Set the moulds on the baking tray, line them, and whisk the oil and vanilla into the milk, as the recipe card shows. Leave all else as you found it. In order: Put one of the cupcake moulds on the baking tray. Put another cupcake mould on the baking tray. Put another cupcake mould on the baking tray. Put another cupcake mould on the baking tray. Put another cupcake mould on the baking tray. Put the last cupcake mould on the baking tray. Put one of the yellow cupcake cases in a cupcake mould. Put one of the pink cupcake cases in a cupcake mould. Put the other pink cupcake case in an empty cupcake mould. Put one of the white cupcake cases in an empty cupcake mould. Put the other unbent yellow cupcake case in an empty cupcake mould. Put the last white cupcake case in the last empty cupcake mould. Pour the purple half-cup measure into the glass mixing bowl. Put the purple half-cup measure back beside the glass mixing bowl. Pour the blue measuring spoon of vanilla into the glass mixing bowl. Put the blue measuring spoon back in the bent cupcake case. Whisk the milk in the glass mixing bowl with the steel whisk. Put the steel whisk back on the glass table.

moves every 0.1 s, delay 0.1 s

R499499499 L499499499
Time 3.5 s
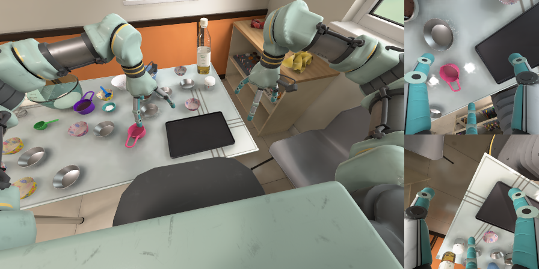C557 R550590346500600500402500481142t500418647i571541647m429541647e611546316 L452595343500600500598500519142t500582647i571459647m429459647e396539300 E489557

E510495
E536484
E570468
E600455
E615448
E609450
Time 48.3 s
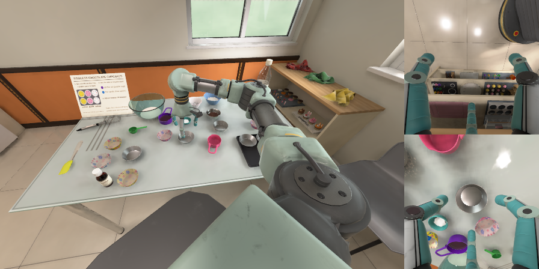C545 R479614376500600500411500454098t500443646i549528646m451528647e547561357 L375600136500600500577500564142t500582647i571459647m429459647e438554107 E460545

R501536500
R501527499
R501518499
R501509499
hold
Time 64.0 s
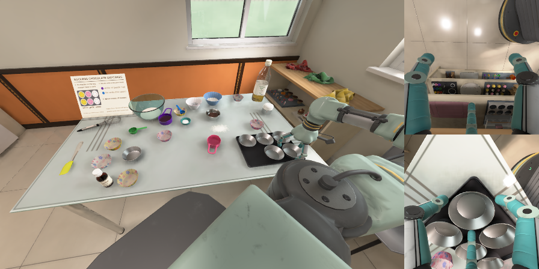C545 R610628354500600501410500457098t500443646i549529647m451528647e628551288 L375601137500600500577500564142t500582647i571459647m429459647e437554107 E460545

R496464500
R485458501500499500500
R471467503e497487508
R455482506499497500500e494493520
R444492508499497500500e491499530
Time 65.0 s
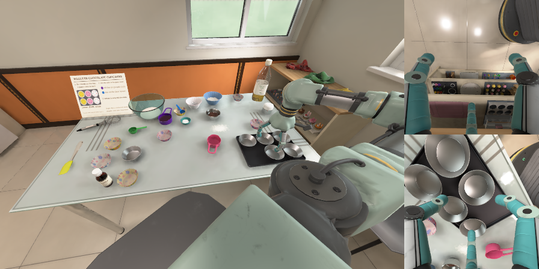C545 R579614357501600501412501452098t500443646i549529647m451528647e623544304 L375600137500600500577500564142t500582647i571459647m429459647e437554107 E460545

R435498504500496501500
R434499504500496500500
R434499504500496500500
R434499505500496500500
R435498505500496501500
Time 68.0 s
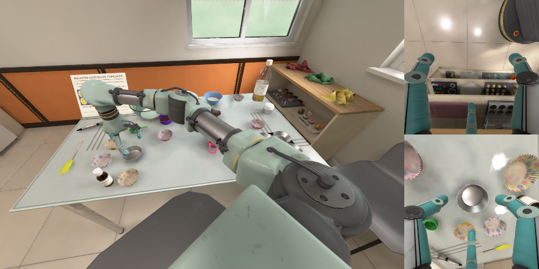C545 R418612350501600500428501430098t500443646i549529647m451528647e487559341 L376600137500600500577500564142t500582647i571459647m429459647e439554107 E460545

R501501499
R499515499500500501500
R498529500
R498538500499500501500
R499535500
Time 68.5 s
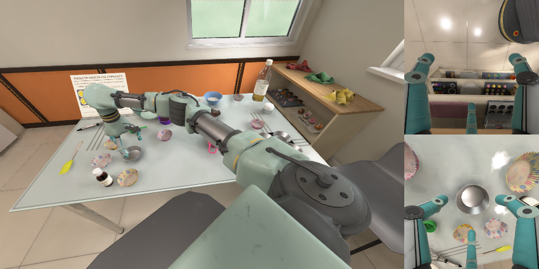C545 R417617350500600500428500430098t500443646i549529647m451528647e487563340 L376600136500600500577500564142t500582647i571459647m429459647e439554107 E460545

R501527500
R501518499
R502509499
hold
hold
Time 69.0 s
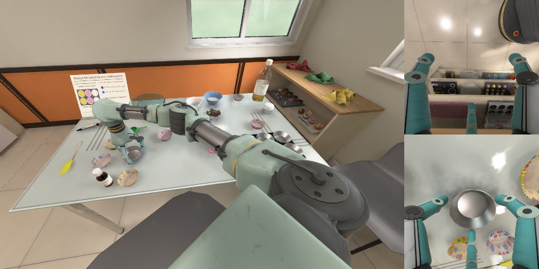C545 R416629350499600500428499430098t500443646i549529647m451528647e487570338 L376600136500600500577500564142t500582647i571459647m429459647e439554107 E460545

Rt500504500i496498500m503498500
Rt500511500i490494500m510494500
R501498500t500502500i497498500m503498500
Rt500499500i498499500m502499500
Rt500504500i496498500m504498500
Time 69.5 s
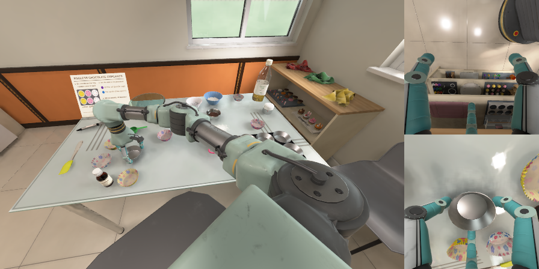C545 R417629350499600500428499430084t500450646i543525647m457525647e487570339 L376600136500600500577500564142t500582647i571459647m429459647e439554107 E460545

Rt500504500i496498500m504498500
Rt500502500i498499500m502499500
Rt500502500i497498500m503498500
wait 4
R502499500
hold
hold
R502494500
R502490500
R502482500
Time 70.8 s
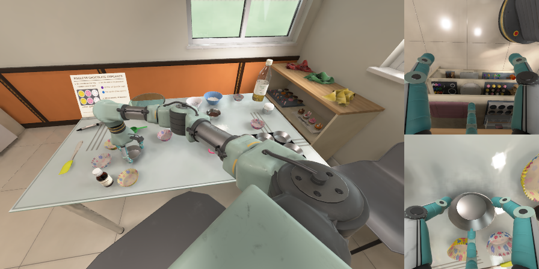C545 R417629350499600500428499430082t500450647i542525647m458524647e487570339 L376600136500600500577500564142t500582647i571459647m429459647e439554107 E460545

R502476500
R506467501
R512462502
R527469507
R542481511500499500500
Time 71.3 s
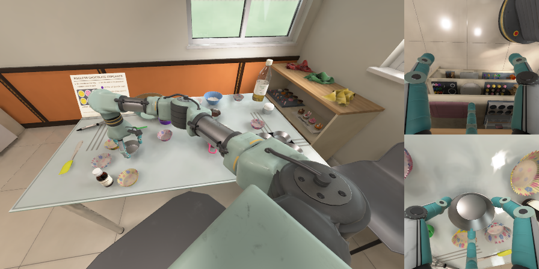C545 R418618350499600500428499430082t500450647i542525647m458524647e489564341 L376600136500600500577500564142t500582647i571459647m429459647e439554107 E460545

R555493515
R561498515
R564499514
R565499511499499499500
R565498510
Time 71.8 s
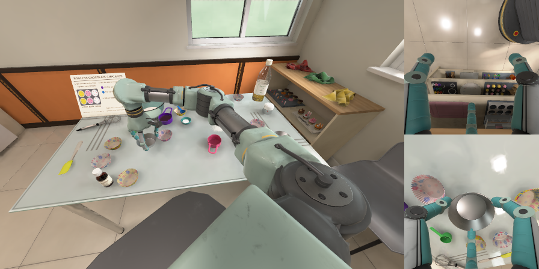C545 R440614356499600500429499430082t500450647i542525647m458524647e511562353 L376600136500600500577500564142t500582647i571459647m429459647e439554107 E460545

R565499508
R565499506500499500500
R566499504
R566498502500498500500
R566498501
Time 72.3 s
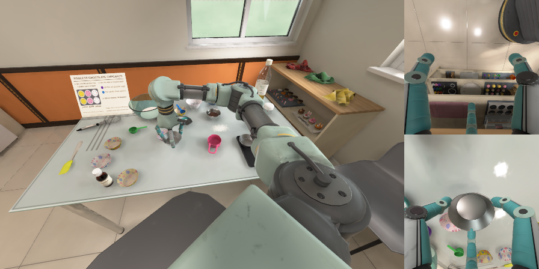C545 R469614359499600500430499429082t500450647i542524647m458524647e540562358 L375600136500600500577500564142t500582647i571459647m429459647e438554107 E460545

R565499498e560500491
R565499496499499499500e561500487
R565499494
R565498494500498500500
R564498492
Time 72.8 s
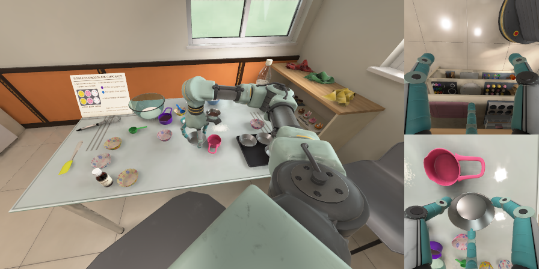C545 R497613359499600500431499427082t500450647i542524647m458524647e568561353 L375600136500600500577500564142t500582647i571459647m429459647e438554107 E460545

R564498490
R564498488499499499500
R565499487499498499500
R564499487
R564498487500498500500
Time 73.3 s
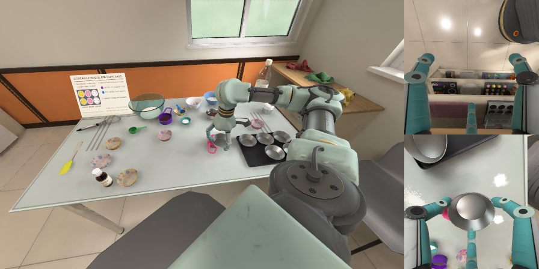C545 R526613354499600500433499426082t500450647i542524647m458524647e595556340 L375600136500600500577500564142t500582647i571459647m429459647e438554107 E460545

R564498487
R564498487500498500500i498497500
R564498487e539478443
R560498488
R542498491500499500500
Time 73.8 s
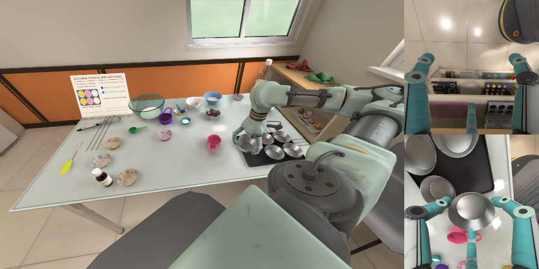C545 R554613349499600500435499424082t500450647i542524647m458524647e616545317 L375600137500600500577500564142t500582647i571459647m429459647e437554107 E460545

hold
hold
hold
hold
hold
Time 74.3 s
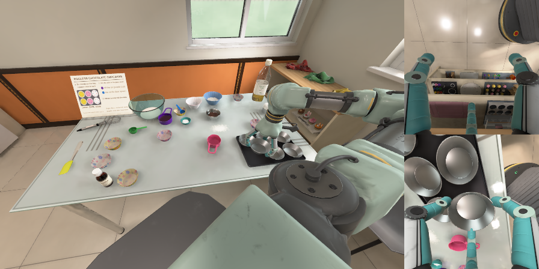C545 R565613347499600500436499423082t500450647i542524647m458524647e621543307 L375600137500600500577500564142t500582647i571459647m429459647e437554107 E460545

R500499500
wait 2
R498513499500500499500t500506500i492496499m506496499
R497526498t500511499i486493498m512492498
R497534498t500515498i482490496m517489496
R499531499
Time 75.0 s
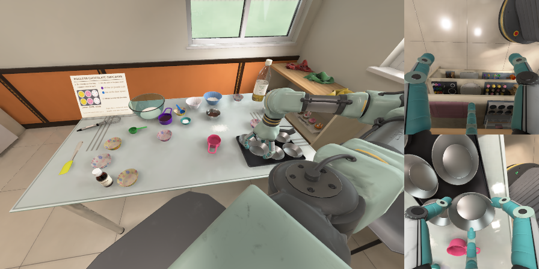C544 R564618347500600500436500423079t500452647i541524647m459523647e621543309 L375600137500600500577500564142t500582647i571459647m429459647e437554107 E460545

R500524499
R500518499t500510499i488492498m513493498
Rt500503500i496497500m504498500
Rt500499500i501500500m499500500
Rt500498500i502501500m498501500
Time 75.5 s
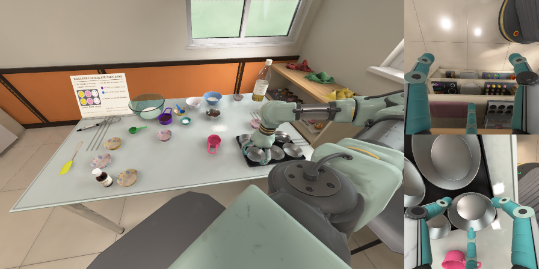C545 R563628347500600500436500423080t500451647i541524647m459523647e619545311 L375600137500600500577500564142t500582647i571459647m429459647e437554107 E460545

Rt500497500i502502500m497501500
Rt500496500i503502500m497502500
Rt500493500i507504500m493504500
Rt500495500i506503500
Rm496503500
hold
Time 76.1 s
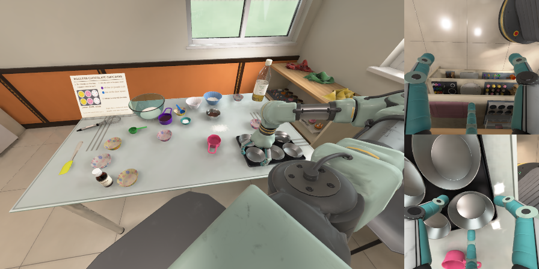C545 R563628347500600500436500423095t500444647i548528647m452527647e619545311 L375600137500600500577500564142t500582647i571459647m429459647e437554107 E460545

hold
hold
R500482500t500503500i497498500m503498500e501501496
R497465501500501500500t500508500i491495500m509495500
R486459504500504500500t500503500i497498500m503499500
R472467507500507500500t500507500i492495500m508495500
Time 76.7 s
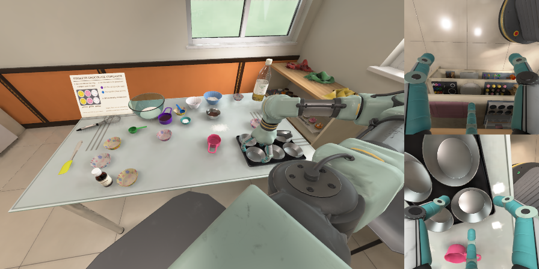C545 R563620347500600500435500424087t500448647i544526647m456525647e620544310 L375599137500600500577500564142t500582647i571459647m429459647e437554107 E460545

R455482511500510500500t500497500i503502500m497502500
R444492514500513499500t500497500i504502500
R437498514499515500500
R435499511499515500500
R435499508500515500500e448525551
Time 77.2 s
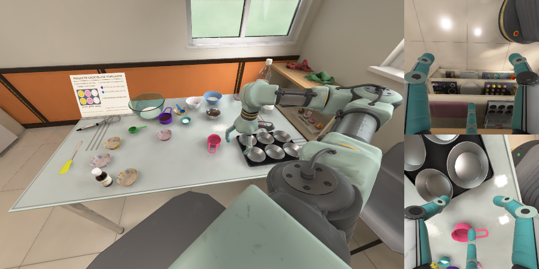C545 R541613352500600500423500437091t500446647i546527647m454527647e609549326 L375600137500600500577500564142t500582647i571459647m429459647e437554107 E460545

R435498505501515500500
R435498503501515500500
R435498500500514500500
R435498497500514500500
R435498494500514501500
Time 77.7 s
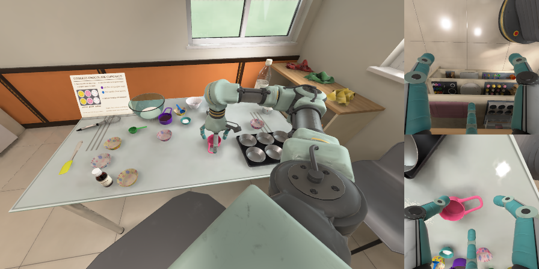C545 R512614354501600499411500455092t500446647i547527647m454527647e584559346 L375600137500600500577500564142t500582647i571459647m429459647e438554107 E460545

R435498491501514501500
R436499488501513501500
R437498486501512500500
R437498483500512500500
R438498481500512501500
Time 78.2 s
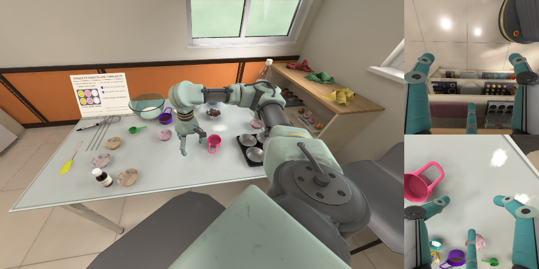C545 R483613349501600500403501474092t500446647i547527647m453527647e555560356 L375600136500600500577500564142t500582647i571459647m429459647e438554107 E460545

R439499478500512501500
R441499475500511501500e436498497
R442499472500511501500e436498493
R443498470500511501500e437498489
R444498469501511501500e437497485
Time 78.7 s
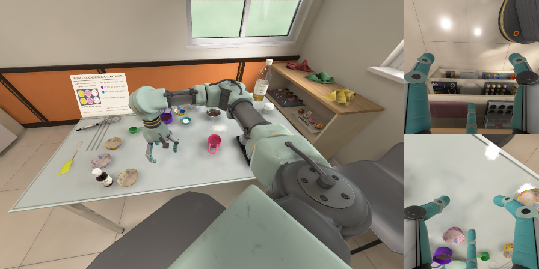C545 R456613338501600500400501492092t500446647i547527647m453527647e526559357 L375600136500600500577500564142t500582647i571459647m429459647e438554107 E460545

R445498466500510501500
R447499464500510501500
R448498462500510501500
R452498463500509501500
R468498473500506500500
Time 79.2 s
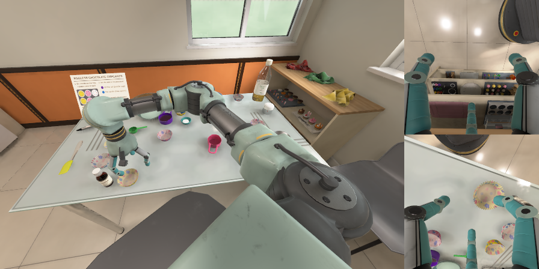C545 R431613323501600500400501508092t500446647i547527647m453527647e500556349 L376600136500600500577500564142t500582647i571459647m429459647e439554107 E460545

R485498487
hold
R502499500500500501500
hold
hold
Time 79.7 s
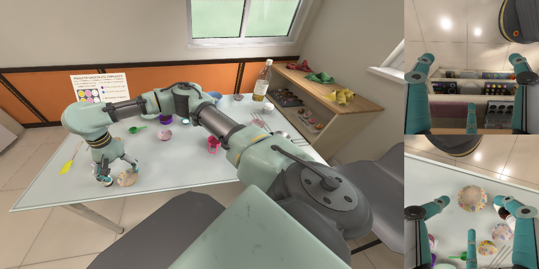C545 R425613318501600500401501512092t500446647i547527647m453527647e490555343 L376600137500600500577500564142t500582647i571459647m429459647e439554107 E460545

hold
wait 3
R502498500
hold
R502498500
R502499500
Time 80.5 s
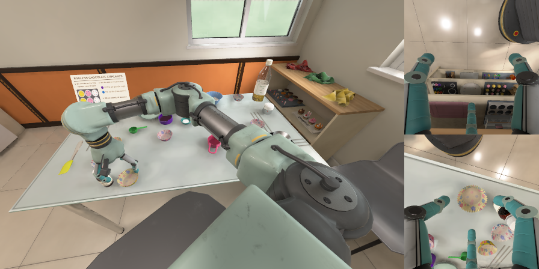C545 R425613318501600500401501512092t500446647i547527647m453527647e491555344 L376600136500600500577500564142t500582647i571459647m429459647e439554107 E460545

hold
R501507499
R501520498e499519498
R502531498500500501500e499530497
R502533499
R502528500
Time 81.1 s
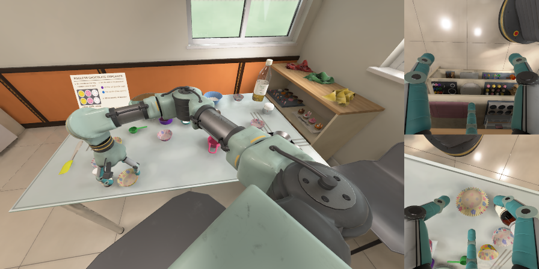C545 R425619317501600500401501512092t500446647i547527647m453527647e491560343 L376600136500600500577500564142t500582647i571459647m429459647e439554107 E460545

R501521500
R501513499
hold
hold
hold
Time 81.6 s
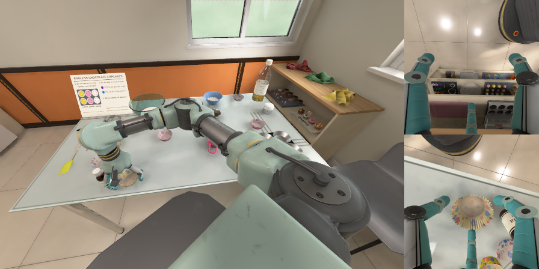C545 R426628317500600500401500512092t500446647i547527647m453527647e491567343 L376600136500600500577500564142t500582647i571459647m429459647e439554107 E460545

Rt500508500i493496500m507496500
Rt500501500i498499500m501499500
Rt500501500i498499500m502499500
Rt500505500i496497500m504497500
Rt500505500i496497500m504497500
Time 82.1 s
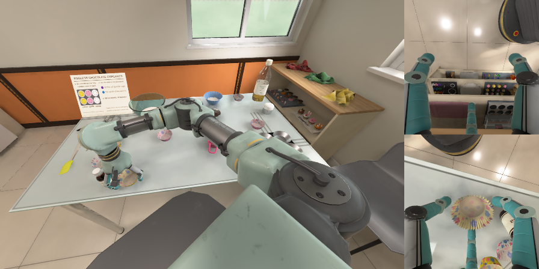C545 R426628317500600500401500512085t500449647i543525647m456525647e492567343 L376600136500600500577500564142t500582647i571459647m429459647e439554107 E460545

Rt500505500i496498500m504497500
Rt500501500m502499500
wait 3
R501495500
R501490500i499499500
R501482500
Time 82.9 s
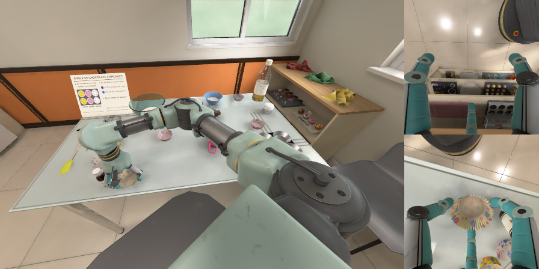C545 R426628317500600500401500512076t500454647i540523647m460523647e492567343 L376600136500600500577500564142t500582647i571459647m429459647e439554107 E460545

R502475501
R508468503
R516465508500501500500
R531473516500502500500
R545484523500504500500e542491522
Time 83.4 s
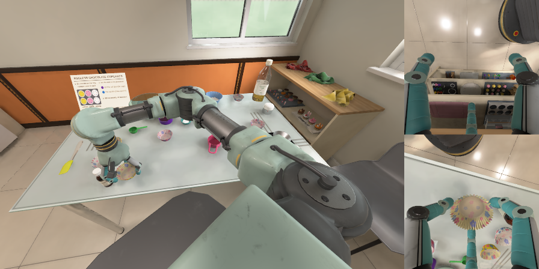C545 R429616319499600500401499513076t500454647i540523647m460523647e493559345 L376600137500600500577500564142t500582647i571459647m429459647e439554107 E460545

R556494528500504499500
R560497529500505500500
R562499528500505499500
R562499526500505500500
R563498524500505499500e563501511
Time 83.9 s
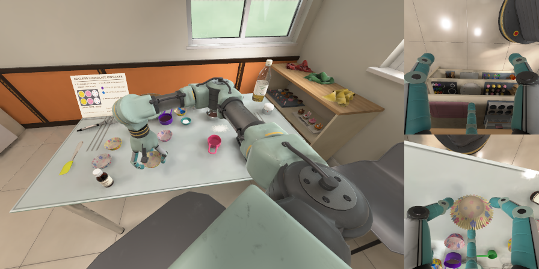C545 R453614331499600500402499520076t500454647i540523647m460523647e516556355 L376601136500600500577500564142t500582647i571459647m429459647e439554107 E460545

R563498523500505500500
R564498522499506499500
R565498522499506500500
R565498521500507499500
R565498520500507500500
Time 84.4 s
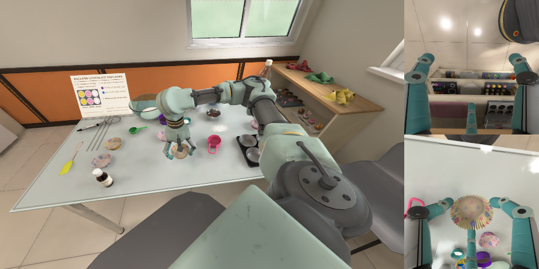C545 R481614341499600500404499528076t500454647i540523647m460523647e546556358 L375601136500600500577500564142t500582647i571459647m429459647e438554107 E460545

R564498520500507499500
R564498521500507500500
R564498521500507499500
R564498521500507500500
R564498522500507499500
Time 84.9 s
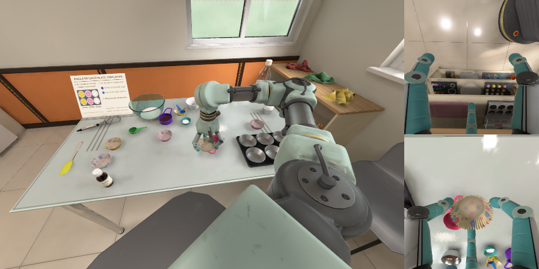C545 R509613351499600500408499538076t500454647i540523647m460523647e576555350 L375601136500600500577500564142t500582647i571459647m429459647e438554107 E460545

R564498523500507500500
R563498523500507499500m501499500
R563498523500507500500
R563498523500506500500
R564498523500506500500
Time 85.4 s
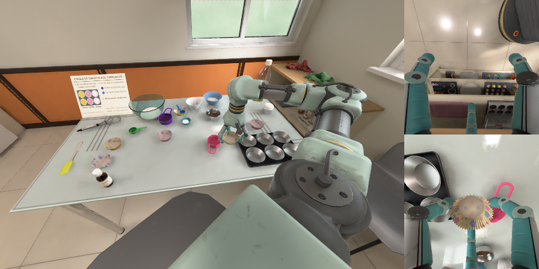C545 R537613361499600500412500548076t500454647i540523647m460523647e600553336 L375601136500600500577500564142t500582647i571459647m429459647e438554107 E460545

R564498522500506499500
R560498520500506499500e524498474
R541498513
R520498506
hold
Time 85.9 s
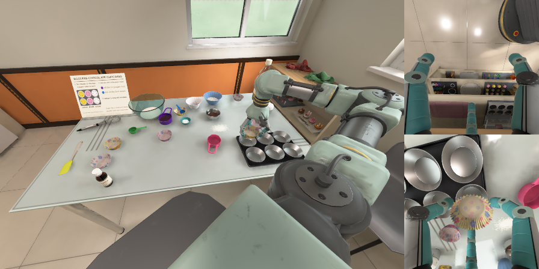C545 R561612370499600499416500555076t500454647i540523647m460523647e612550323 L375600137500600500577500564142t500582647i571459647m429459647e437554107 E460545

hold
hold
R500499500501500500500
hold
R499505499t500505499i495497499m505497499
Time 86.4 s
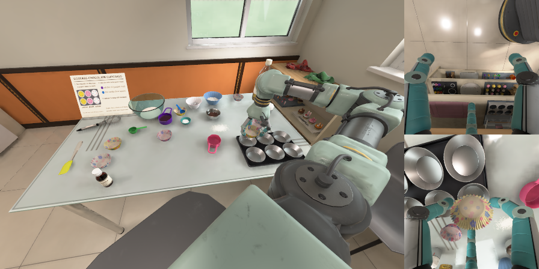C545 R561612370500600500416500555076t500454647i540523647m460523647e612550322 L375600137500600500577500564142t500582647i571459647m429459647e437554107 E460545

R496514498t500510498i489493498m511493498
R495522498t500514497i483490496m517490496
R497525499t500511498i485492497m515491497
R499523499t500507499i490494498m510494498
R500519499t500504500i494496499m506496499
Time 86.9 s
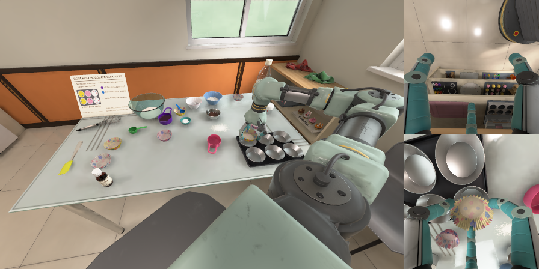C545 R560619370500600500416500555071t500457646i538521646m462521646e611551323 L375600137500600500577500564142t500582647i571459647m429459647e437554107 E460545

R500512499t500502500i497498500m503498500
Rt500501500i499500500m501500500
Rt500499500i501501500m499501500
R501499500t500498500i502501500m498501500
Rt500497500i503502500m497502500
Rt500493500i506504500m494504500
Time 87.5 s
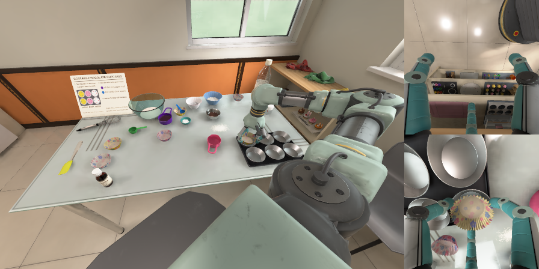C545 R560624370500600500416500555076t500454646i540523646m460523646e611551324 L375600137500600500577500564142t500582647i571459647m429459647e437554107 E460545

Rt500492500i506504500m494504500
hold
Rt500498500
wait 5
R499499499
hold
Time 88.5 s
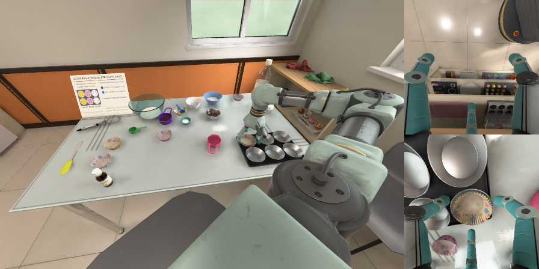C545 R560624370500600500416500555091t500446646i546527646m453527647e611551324 L375600137500600500577500564142t500582647i571459647m429459647e437554107 E460545

hold
hold
R499483500
R494469500
R479466502
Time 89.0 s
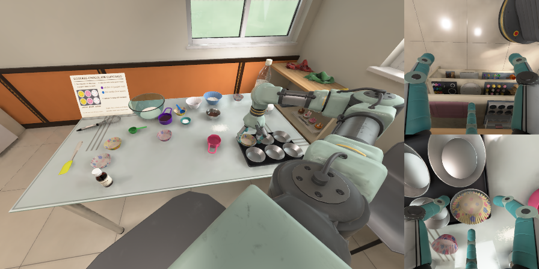C545 R559621370500600500416500555091t500446646i546527646m453527647e611551324 L375600137500600500577500564142t500582647i571459647m429459647e437554107 E460545

R463477503
R448489504
R442496505
R439498506
R439499506
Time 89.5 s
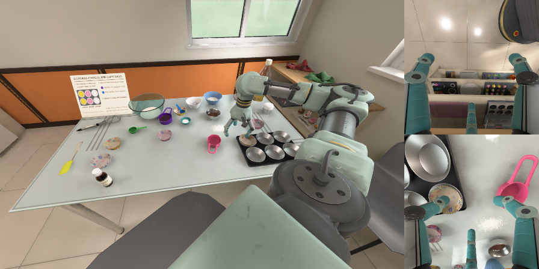C545 R540614372500600500416500555091t500446646i546527646m453527647e602553333 L375600137500600500577500564142t500582647i571459647m429459647e437554107 E460545

R439498505e453504534
R439498505501499500500e452500531
R439497505e450500528
R439497505
R439498505
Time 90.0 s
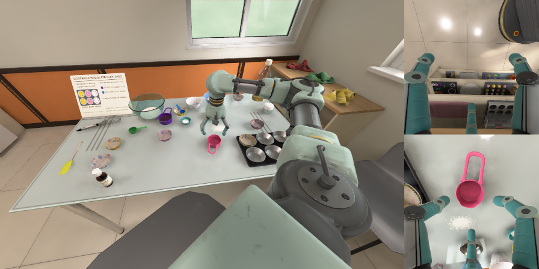C545 R513613374500600501416500554091t500446646i546527646m453527647e581554348 L375600136500600500577500564142t500582647i571459647m429459647e438554107 E460545

R439498505
R439498505500499501500
R439497505
R439498506
R439498506
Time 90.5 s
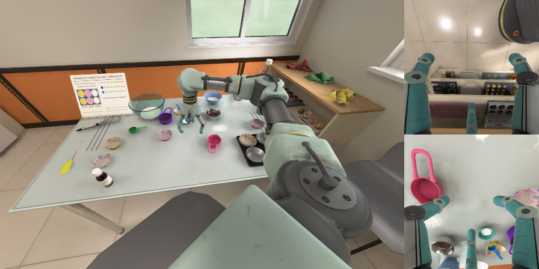C545 R485613377500600500415500553091t500446646i546527646m453527647e556555357 L375600136500600500577500564142t500582647i571459647m429459647e438554107 E460545

R440498505
R440498505
R440498505
R443498505
R461498503
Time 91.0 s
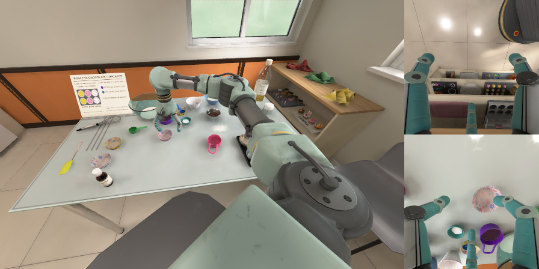C545 R458613379500600500415500553091t500446646i546527646m453527647e528555357 L375600136500600500577500564142t500582647i571459647m429459647e438554107 E460545

R482498502
R498498501
hold
hold
R501499500500499500500
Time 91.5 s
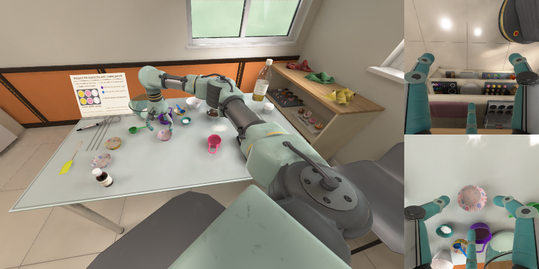C545 R451612380500600500415500553091t500446646i546527646m453527647e517555355 L376600136500600500577500564142t500582647i571459647m429459647e438554107 E460545

hold
R501507499
R502521498
R502532498
R502535499
